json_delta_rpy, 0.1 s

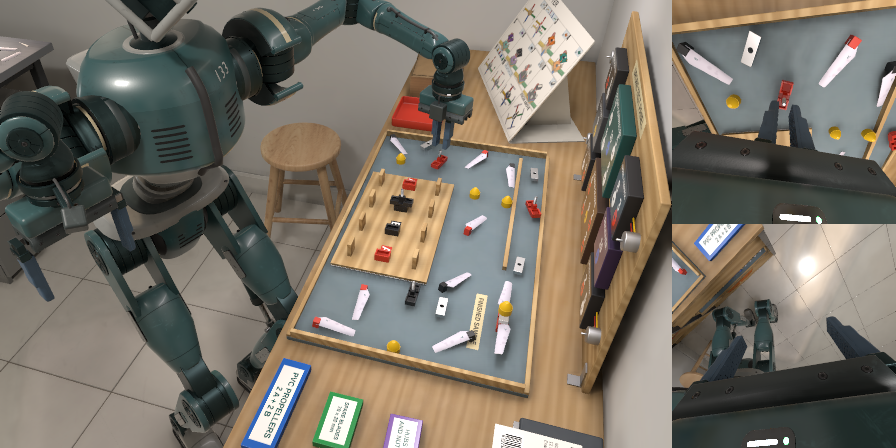R 280 -302 1059, 0 0 -100, 4 -100 0, 110. L 273 525 849, -1 -1 -100, 99 12 -1, 16. Base. Camera 910 -468 1589, -54 54 -65, 73 69 -3

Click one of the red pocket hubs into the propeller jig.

{"left": {"position": {"x": 0.0, "y": 0.1, "z": -5.1}}}
